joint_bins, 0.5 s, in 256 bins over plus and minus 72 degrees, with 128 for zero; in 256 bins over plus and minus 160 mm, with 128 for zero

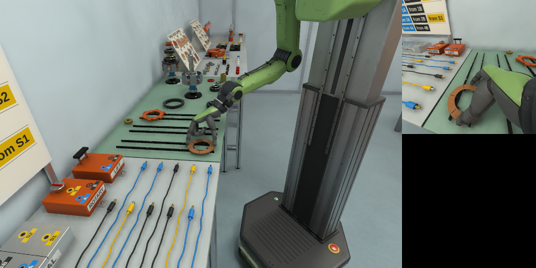R joints -21 5 101 -31 54, 409 -167 826, 35 44 -83, 78 -63 0, 59, tips 15 -3 125, 15 97 126, 6 44 74, -10 40 66. Torso joints 841. Base. Camera 761 493 1303, -41 -76 -51, -87 49 -4

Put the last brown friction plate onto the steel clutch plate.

129 127 126 129 127 99 128 138 128 128 119 129 128 128 128 128 128 128 128 128 128 128
